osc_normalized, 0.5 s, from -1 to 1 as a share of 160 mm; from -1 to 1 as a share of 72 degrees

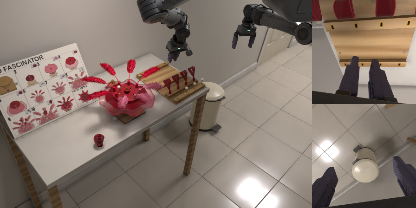R 510 -126 962, 0 0 -100, 0 100 0, 94. L 440 318 951, 33 6 -94, -25 97 -2, 20. Base. Camera -804 737 1703, 75 -21 -63, -23 -97 5

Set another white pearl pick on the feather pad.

[0.000, 0.000, 0.000, 0.000, 0.000, 0.000, -1.00, -0.081, -0.046, -0.153, -0.008, 0.023, 0.001, 0.57, 0.000, 0.000, 0.000]
